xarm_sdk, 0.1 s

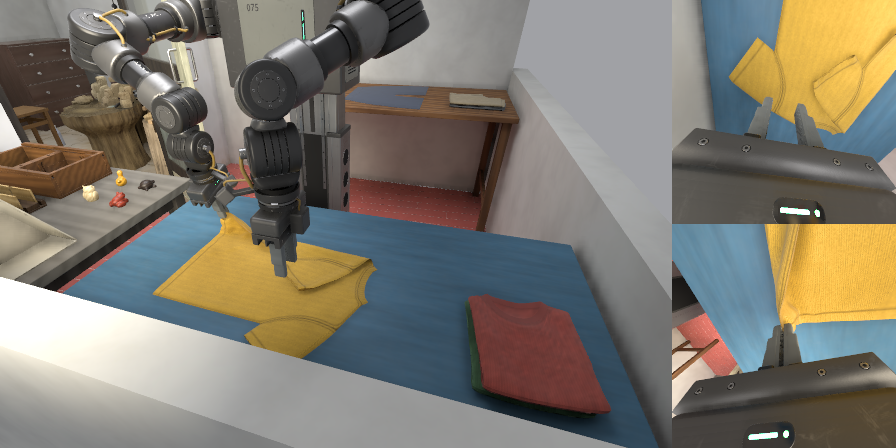R 415 -55 68, -27 -1 -96, 96 5 -27, 2. L 628 246 142, 0 0 -100, -100 -5 0, 32. Base. Camera 1040 496 527, -79 -29 -54, -34 94 -1
right.set_servo_cartesian([414.9, -55.3, 67.7, -164.2, 0.0, 92.8])
right.set_gripper_position(18)
left.set_servo_cartesian([628.0, 246.0, 142.1, 180.0, -0.2, -87.4])
left.set_gripper_position(249)
base.move(0.0, 0.0, 0.0)

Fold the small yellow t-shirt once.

right.set_servo_cartesian([432.7, -57.3, 59.1, -157.7, 0.4, 92.8])
right.set_gripper_position(16)
left.set_servo_cartesian([628.2, 246.1, 141.9, 179.9, -0.2, -87.4])
